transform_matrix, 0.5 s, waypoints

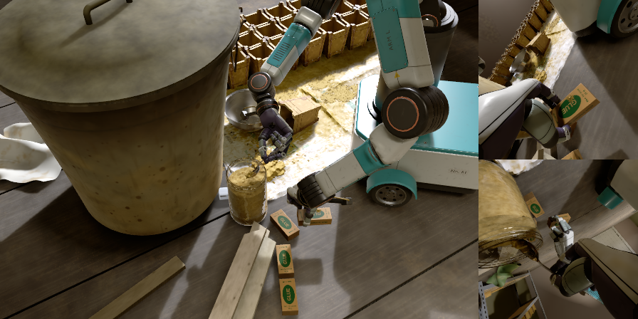R 350 296 249, 14 99 2, -83 13 -54, 0, tips 16 41 121, 24 53 121, 6 55 122, -8 29 64, -17 31 56. L 237 343 87, 8 15 -99, -25 96 12, 36, tips 15 -19 122, 24 -71 123, 6 -71 122, -8 -28 65, -16 -31 57. Camera 182 1193 1204, 18 -67 -72, -98 -22 -4
right matrix: 0.538 -0.831 0.143 0.350 -0.064 0.128 0.990 0.296 -0.840 -0.542 0.016 0.249; gripper: 0.000; thumb: 0.016 0.041 0.121; index: 0.024 0.053 0.121; middle: 0.006 0.055 0.122; ring: -0.008 0.029 0.064; little: -0.017 0.031 0.056
left matrix: -0.964 -0.254 0.085 0.237 -0.240 0.960 0.148 0.343 -0.119 0.122 -0.985 0.087; gripper: 0.036; thumb: 0.015 -0.019 0.122; index: 0.024 -0.071 0.123; middle: 0.006 -0.071 0.122; ring: -0.008 -0.028 0.065; little: -0.016 -0.031 0.057

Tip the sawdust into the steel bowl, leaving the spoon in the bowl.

right matrix: 0.240 -0.939 0.246 0.369 -0.043 0.243 0.969 0.295 -0.970 -0.243 0.018 0.254; thumb: 0.018 0.053 0.116; index: 0.022 0.046 0.118; middle: 0.006 0.051 0.120; ring: -0.008 0.029 0.063; little: -0.017 0.031 0.057
left matrix: -0.964 -0.254 0.085 0.237 -0.240 0.960 0.148 0.344 -0.119 0.122 -0.985 0.087; gripper: 0.022; thumb: 0.016 -0.030 0.119; index: 0.023 -0.063 0.122; middle: 0.006 -0.067 0.121; ring: -0.008 -0.028 0.063
